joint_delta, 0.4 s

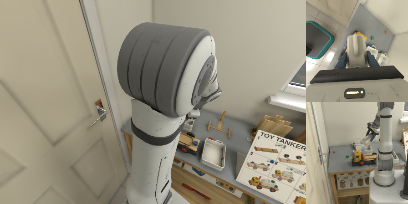R joints 88 1 127 34 51 25, 172 -380 1061, 44 -8 -90, 63 -69 37, 57. Torso joints 491. Base. Head -51 39. Camera -23 84 1534, 49 -60 -63, -78 -63 0

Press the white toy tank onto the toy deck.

R563672483614525572489 B500500500
